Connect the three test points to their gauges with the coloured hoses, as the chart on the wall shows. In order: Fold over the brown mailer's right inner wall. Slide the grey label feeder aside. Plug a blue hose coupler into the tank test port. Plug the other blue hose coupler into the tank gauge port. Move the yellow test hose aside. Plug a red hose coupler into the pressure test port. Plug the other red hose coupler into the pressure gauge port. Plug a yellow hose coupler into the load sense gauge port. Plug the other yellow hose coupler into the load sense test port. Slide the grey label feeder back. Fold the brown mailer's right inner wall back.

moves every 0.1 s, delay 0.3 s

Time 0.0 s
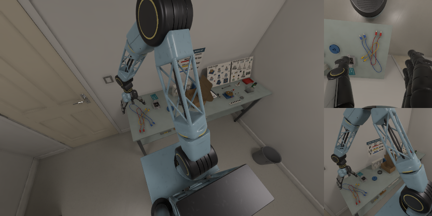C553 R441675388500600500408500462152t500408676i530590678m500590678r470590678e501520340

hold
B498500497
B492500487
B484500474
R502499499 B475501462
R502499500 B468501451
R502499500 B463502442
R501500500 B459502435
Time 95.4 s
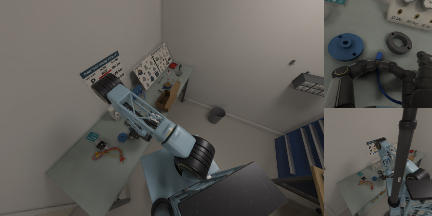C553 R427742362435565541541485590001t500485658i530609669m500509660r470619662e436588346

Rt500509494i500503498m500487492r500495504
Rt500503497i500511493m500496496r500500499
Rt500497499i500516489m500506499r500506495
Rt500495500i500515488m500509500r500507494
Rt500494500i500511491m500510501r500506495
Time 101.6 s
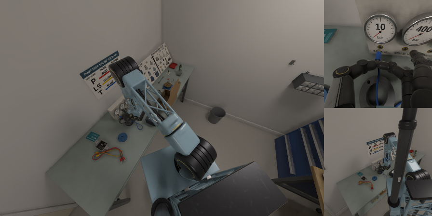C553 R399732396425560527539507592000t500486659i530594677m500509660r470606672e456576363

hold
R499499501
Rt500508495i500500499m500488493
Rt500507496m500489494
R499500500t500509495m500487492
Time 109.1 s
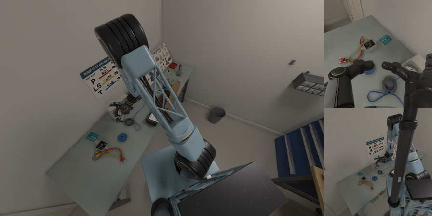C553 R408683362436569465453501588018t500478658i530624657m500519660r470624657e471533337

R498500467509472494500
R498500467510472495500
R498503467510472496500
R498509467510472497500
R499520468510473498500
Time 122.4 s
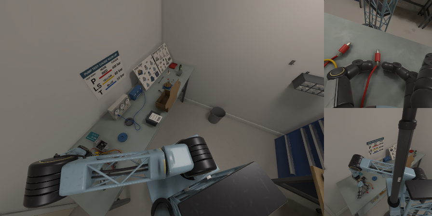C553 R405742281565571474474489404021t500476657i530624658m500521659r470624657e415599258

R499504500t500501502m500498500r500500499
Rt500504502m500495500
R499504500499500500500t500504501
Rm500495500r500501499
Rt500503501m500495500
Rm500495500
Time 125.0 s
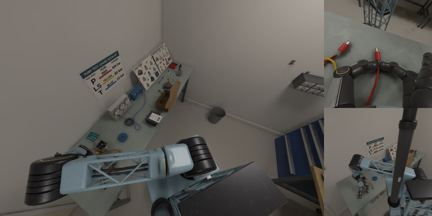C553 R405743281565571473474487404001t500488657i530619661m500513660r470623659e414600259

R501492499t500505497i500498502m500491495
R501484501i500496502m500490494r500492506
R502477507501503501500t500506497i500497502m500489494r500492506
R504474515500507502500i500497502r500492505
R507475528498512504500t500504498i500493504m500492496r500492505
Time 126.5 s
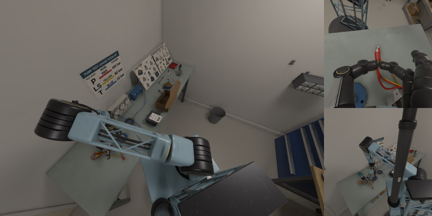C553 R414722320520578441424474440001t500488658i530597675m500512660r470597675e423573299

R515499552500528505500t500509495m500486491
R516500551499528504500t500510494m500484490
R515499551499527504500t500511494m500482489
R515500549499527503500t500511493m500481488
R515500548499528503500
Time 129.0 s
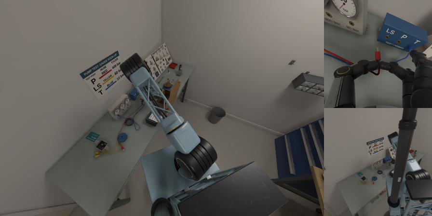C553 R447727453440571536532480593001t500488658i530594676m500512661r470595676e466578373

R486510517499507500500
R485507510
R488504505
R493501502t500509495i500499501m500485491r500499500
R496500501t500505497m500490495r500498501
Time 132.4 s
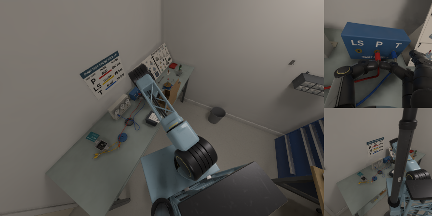C553 R436733475432550554556487582001t500489658i530594677m500512661r470594677e469598382

R488498505
R487499505
R487499505
R490499503
hold
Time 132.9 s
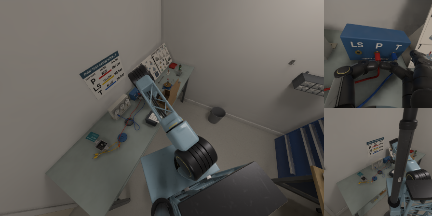C553 R435732476432550555556486582001t500489658i530595677m500513661r470594677e468598382

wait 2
R494499501
R498499500
R501500499
R502500498
R502500497
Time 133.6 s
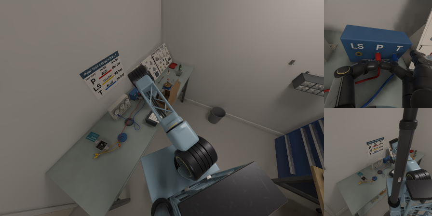C553 R434732476432549555556486582001t500489658i530595677m500513661r470594677e468598381

hold
hold
R502500499
hold
R501500499
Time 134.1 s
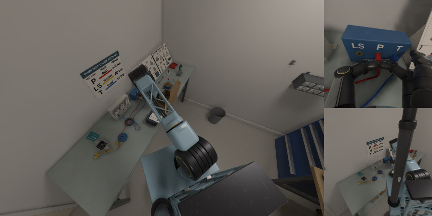C553 R435732476432549555556486582000t500489658i530595677m500512661r470594677e469598382

R500500499t500518488i500500499m500471479r500501499
Rt500511491i500508496m500478485r500509496
Rt500499497i500520489m500494494r500519490
Rt500491500i500528482m500505498r500522487
Rt500490501m500507499r500516489
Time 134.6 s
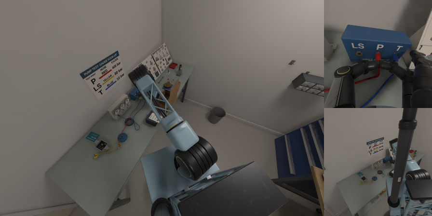C553 R434732476432549555556486582000t500489658i530595676m500512661r470594676e469598382

Rt500490501m500509501r500510492
Rt500495500i500504496m500504501r500509492
Rt500499500i500502498
hold
hold
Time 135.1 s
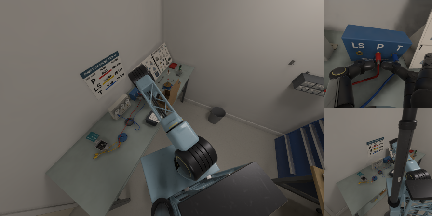C553 R434732476432549554556486582017t500479658i530623658m500519660r470619662e469598382

R502497499
R505494497
R510488494
R514484490t500498500m500501500
R519479484499499498500e502474493
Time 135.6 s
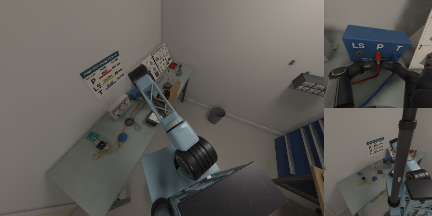C553 R435731475432549555556486582017t500479658i530624657m500519660r470625657e469598382

R520476478497498496500e501468490
R516478469495495493500m500501500e499463485
R512484461493492489500e496462481
R506492452490489484500e490462475
R500496447489488480500e485463469
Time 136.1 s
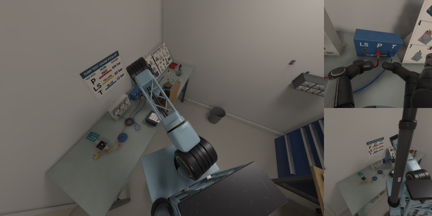C553 R444722467433553552554486583019t500477658i530625657m500520660r470625657e470586379

R497499444489487478500e482466465
R497499443491486477500e480469462
R495499442493485478500e479474462
R492500442494483480500e479479462
R487501442496481484500e479484464
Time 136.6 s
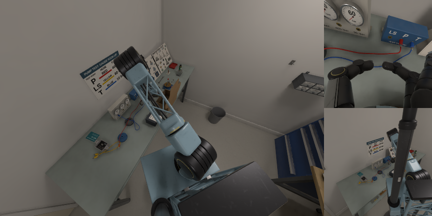C553 R446719440446579529532487594020t500477658i530625657m500521660r470625657e464567365

R483502442498480487500
R480502441498478490500
R478502440499477492500
R478502441500477493500
R478501440500477494500e483492463
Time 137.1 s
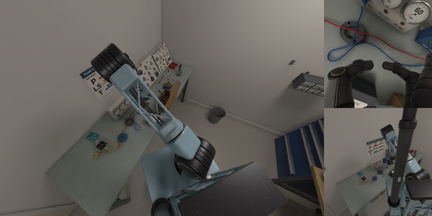C553 R441719409465593511496487599020t500477658i530625657m500521660r470625657e454556345

R478501440500477494500
R477502441501477494500
R475502444501477494500
R471501446501476495500
R465502450501475497500
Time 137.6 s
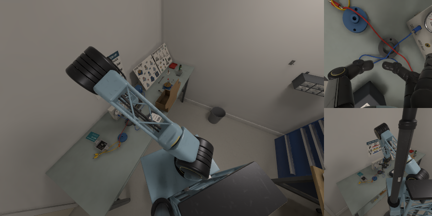C553 R429720377474597498455489588020t500477658i530625657m500521660r470625657e446551327

R461502454500475498500
R459503461500476498500
R461506466500478499500
R470509475499484500500
R480510484499489500500
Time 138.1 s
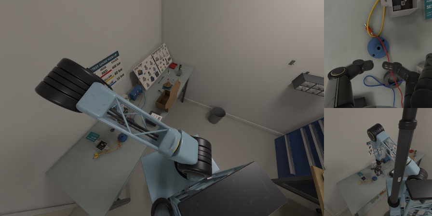C553 R412721350483598491420491559020t500477658i530625657m500521660r470625657e439550308

R491509493
R496507497500498501500
hold
hold
R501500500
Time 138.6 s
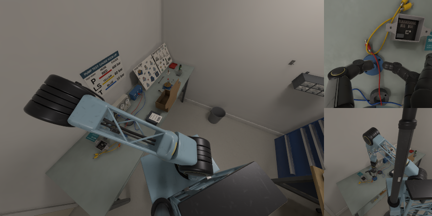C553 R400726340487598487408493540020t500477658i530625657m500521660r470625657e433555299

hold
hold
hold
R501504500t500501500m500499500
R502509499500499499500t500503499i500498502m500496499r500498502
R503516499500497499500t500502500i500501500m500499500r500500501
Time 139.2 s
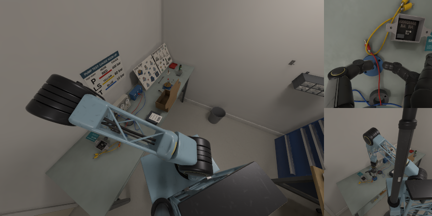C553 R400726340486598487408492539020t500477658i530625657m500521660r470625657e432556300

R503521499500496500500t500501499i500499500m500498499
R503523499t500503499i500498502m500495498r500496503
R503521499500499500500t500499500i500500499m500499500r500499500
R501516499500499500500t500502499i500502498m500497499r500500499
R501511500t500500501i500504496m500502502r500505496
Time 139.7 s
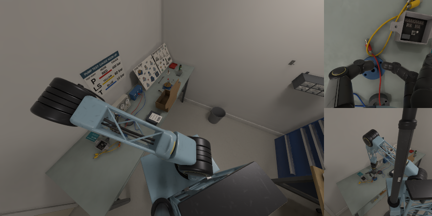C553 R401732340487598487407493536016t500479658i530624657m500519660r470625657e430561302

R500507501i500503497m500502501r500508492
R500504500r500508493
Rr500505496
Rt500501500i500505495m500498500r500503497
Rt500505501m500495500
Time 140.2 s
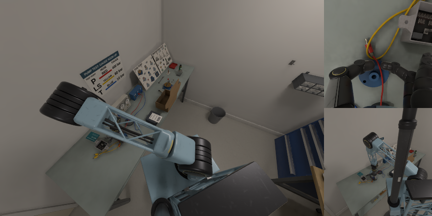C553 R402740339488598486406493535014t500480658i530620661m500517660r470621661e427567305

hold
Rt500504501m500495500
Rt500503501m500495500
Rt500503500m500495500
Rt500503500m500495500
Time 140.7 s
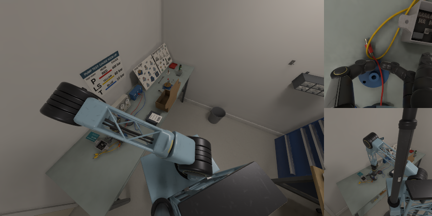C553 R402741340488598486406493535007t500484657i530619662m500514660r470625657e427567305

Rt500504500m500495500
Rm500494499
Rt500504500m500494499
Rt500501499m500496498r500499501
R501502500t500504498i500503497m500493496r500495504
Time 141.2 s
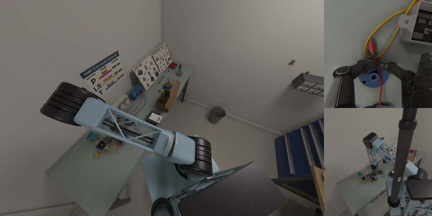C553 R402741340488598486406493535000t500487658i530619662m500509661r470625657e427567305

Rt500506496i500499501m500489493r500493506
Ri500495504m500488493r500492506
Ri500494505r500492506
Ri500493505r500492506
Rr500492505
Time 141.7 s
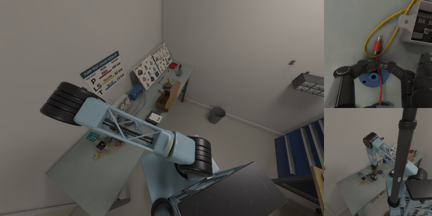C553 R402740340487598486406493535000t500487658i530618663m500508661r470621660e427567306

Ri500497502r500492505
Rr500492505
Ri500501499r500492505
R500500500r500492505
R500497500r500491504
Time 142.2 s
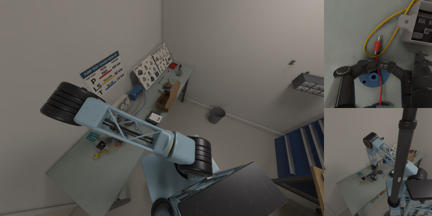C553 R402741340487598486406493535000t500488658i530607671m500508661r470609669e427567306

R501490500
R502483500m500490494r500495502
R502477500t500504498m500493496
R502472501t500503499i500506496m500494497r500502499
R504469502t500503498i500508495r500505498
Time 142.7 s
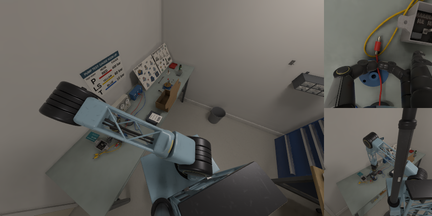C553 R402739339487598486406493535000t500487658i530603673m500508661r470596675e428565305

R506468502m500493496r500506498
R508468504t500504497i500505496m500492495r500502499
R510469505t500505497i500501499r500498501
R511472505m500491494r500496502
R511477504t500506497i500495503m500490494
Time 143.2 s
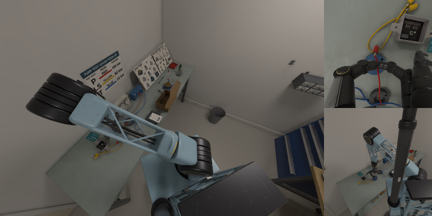C553 R403724340487598487406492535000t500487658i530608670m500508661r470599674e434554300

R507484503t500507496i500494503m500489493r500498501
R504490503t500506497i500494503m500490494r500498501
R502495501t500504498i500495503m500493496
Rt500503498i500496502m500494496r500502499
Ri500498501r500504498
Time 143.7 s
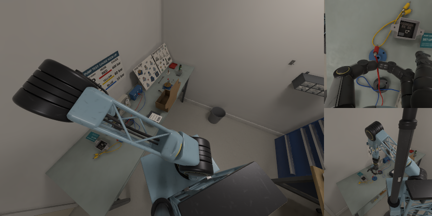C553 R408711342487598486406492535000t500487658i530605672m500508661r470596676e440544297

Ri500501499r500505497
Rr500505498
Rr500503498
Rr500502499
hold
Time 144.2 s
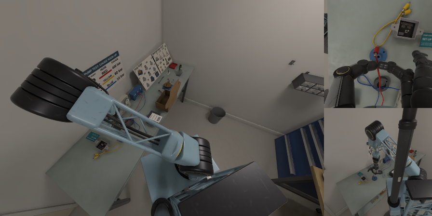C553 R409709343487598486406493535000t500487658i530600674m500508661r470598675e441543296

hold
hold
hold
hold
hold
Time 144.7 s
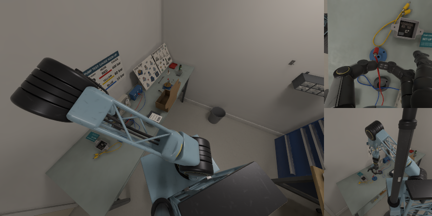C553 R409709343487598486406493535000t500487658i530602673m500508661r470602673e441543296

hold
R505501500499503500500
R510502499499507500500
R517504498499513501500
R524506497499518501500m500493496
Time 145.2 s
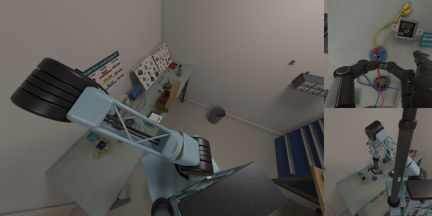C553 R409710343487598486406493535000t500487658i530602673m500508661r470602673e441543296

R531508496498523501500
R533510496498525502500t500504498i500498501r500498501
R532514497498523502500t500505497i500496502m500491495r500496502
R529517499499521501500i500495502m500490494r500495503
R525521501499518500500t500506497i500495502r500495502
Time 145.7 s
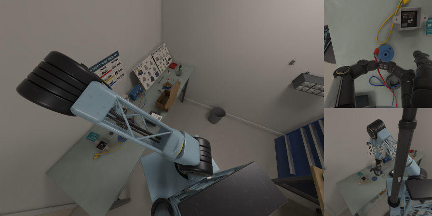C553 R419712341483598488419493559000t500487658i530602673m500508661r470602673e444541300

R522523503500515500500t500507496m500489493
R519524504500513500500i500498501
R518523504500511500500r500499501
R516520504500509501500
R515518504500507501500t500505497m500490494e485523503
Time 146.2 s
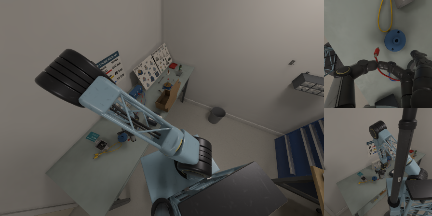C553 R433722341477597494446493584000t500488658i530596675m500508661r470596676e442545309

R514516504500505501500t500504498m500493496
R513515504500503501500t500503498i500502499m500494496r500502499
R512514504500502501500i500505498r500505497
R511513504500502501500i500506497r500506497
R510512503500502501500
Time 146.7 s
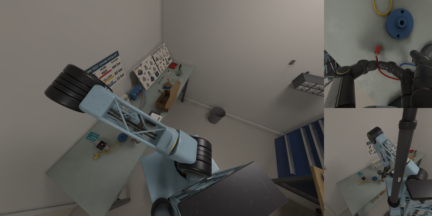C553 R442733344476597497460493591000t500487658i530595676m500508661r470595676e435557312

R509511503500502501500i500503498r500503498
R507507502
R505504501500501501500e496508501
Rt500504498i500500501m500493496r500499501
R501502500i500497502m500492495r500496503
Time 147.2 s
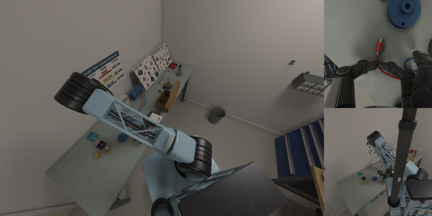C553 R447739345474597498464493593000t500487658i530601673m500508661r470601673e431566317

Rt500505497i500495503m500491495r500494504
Rt500506497m500490494r500493503
Rt500506496i500496502m500489493r500494503
Ri500497501
Rr500493504
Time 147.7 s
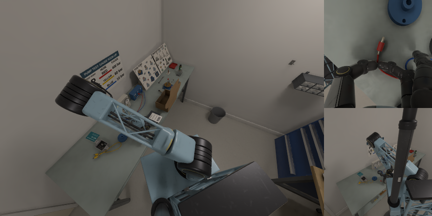C553 R448740346473596499464491593000t500487658i530599674m500508661r470603673e429569316

hold
Ri500499500r500493503
R500500500500500500500r500494503
hold
Rr500494503
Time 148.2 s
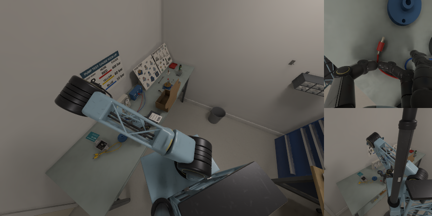C553 R448740346473596499464491593000t500487658i530595676m500508661r470602673e429569316

hold
hold
R500500500500500500500
hold
hold
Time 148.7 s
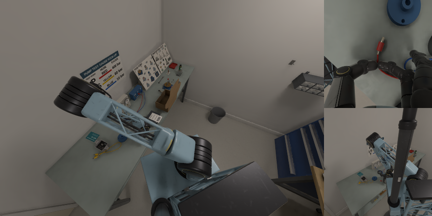C553 R448740346473596500464490593000t500487658i530594676m500508661r470600674e429569315

hold
R500500500500500500500
hold
hold
hold
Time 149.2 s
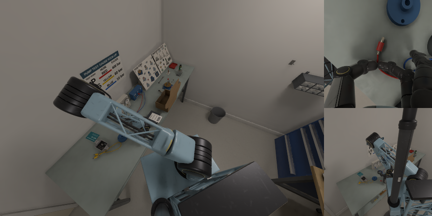C553 R448740346473596501464489593000t500488658i530594676m500508661r470599674e429569315

Ri500501500
Rt500500498i500510496m500497496r500505497
Rt500490500i500520489m500510499r500516490
Rt500485500i500527482m500518499r500521487
Rt500485501i500519486m500518501
